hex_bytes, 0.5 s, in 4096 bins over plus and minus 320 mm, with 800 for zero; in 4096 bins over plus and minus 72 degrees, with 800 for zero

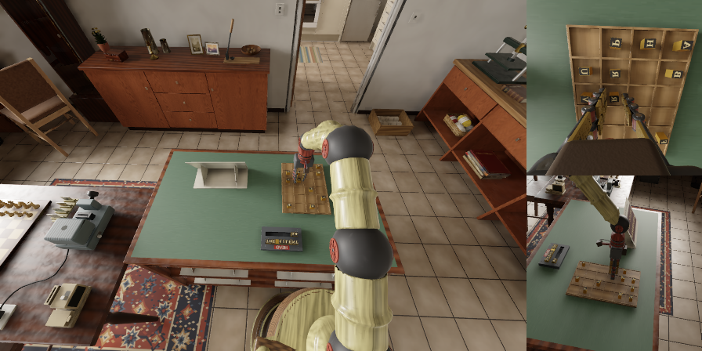R 200 898 642, 0 100 -1, 100 0 3, 32. Base. Camera 943, 0 81 59, 100 0 0

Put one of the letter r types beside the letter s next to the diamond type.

803804802800800800E3A800800800
